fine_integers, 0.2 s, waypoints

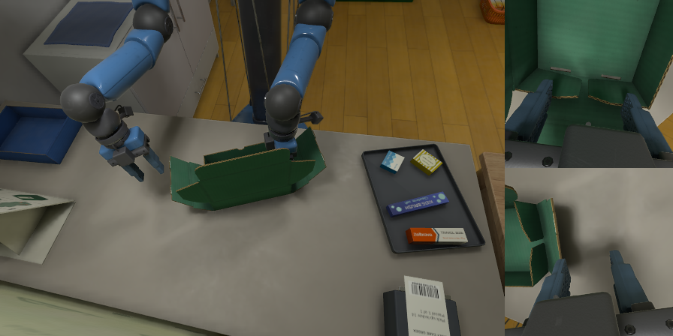R 626 -212 146, 15 23 -96, 39 -91 -15, 47. L 525 125 78, 0 0 -100, -96 -28 0, 80. Base. Camera 911 143 719, -47 -14 -87, -11 99 -9
62577,-21191,14580,-28772,-5618,-2885,4730,52474,12482,7805,-25140,18790,60,8010,0,0,0

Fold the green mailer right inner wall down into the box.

63300,-21821,11698,-28988,-4516,-1946,4730,52431,12593,6597,-25282,18862,205,8059,2,2,1
